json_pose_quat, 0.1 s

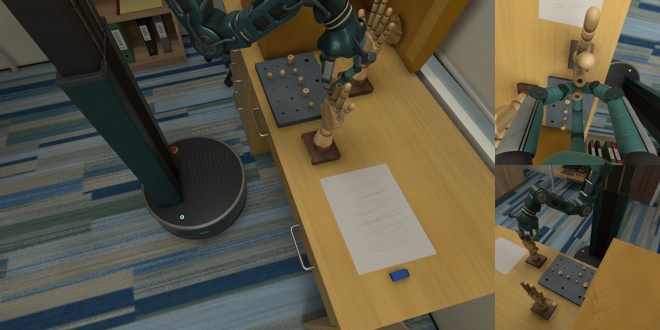R 473 -230 999, 4 -11 -99, -94 32 -8, 12, tips 0 -14 152, 11 7 152, -14 8 152. Base. Camera 163 -687 1512, 8 48 -87, 97 -23 -3
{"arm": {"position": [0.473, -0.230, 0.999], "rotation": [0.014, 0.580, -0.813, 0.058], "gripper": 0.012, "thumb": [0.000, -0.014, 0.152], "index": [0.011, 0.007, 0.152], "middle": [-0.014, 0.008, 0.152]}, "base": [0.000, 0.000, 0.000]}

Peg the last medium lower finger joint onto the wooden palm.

{"arm": {"position": [0.474, -0.231, 0.994], "rotation": [0.014, 0.579, -0.813, 0.059], "gripper": 0.000, "thumb": [0.000, -0.004, 0.147], "index": [-0.002, -0.001, 0.145], "middle": [-0.001, 0.000, 0.145]}}
